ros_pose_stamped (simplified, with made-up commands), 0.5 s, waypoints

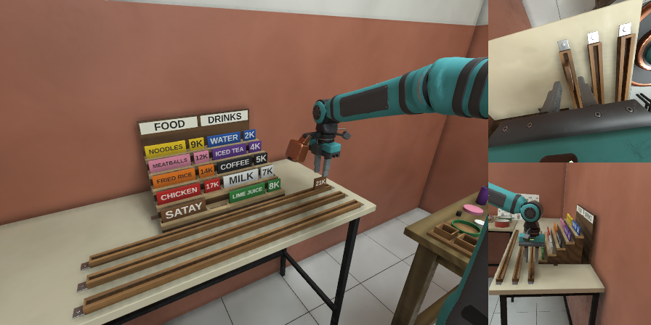R 608 47 70, 0 0 -100, -96 -29 0, 32. Base. Camera -137 458 463, 91 -15 -40, -17 -99 -2
pose: {position: {x: 0.6084, y: 0.0467, z: 0.0702}, orientation: {x: -0.804, y: 0.595, z: 0.002, w: 0.001}}
gripper: {position: 0.0318}
base: {forward: 0.0000, left: 0.0000, turn_left: 0.000}

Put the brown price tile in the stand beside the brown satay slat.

pose: {position: {x: 0.6088, y: 0.0471, z: 0.0340}, orientation: {x: -0.804, y: 0.595, z: -0.001, w: -0.002}}
base: {forward: -0.0001, left: -0.0002, turn_left: 0.000}
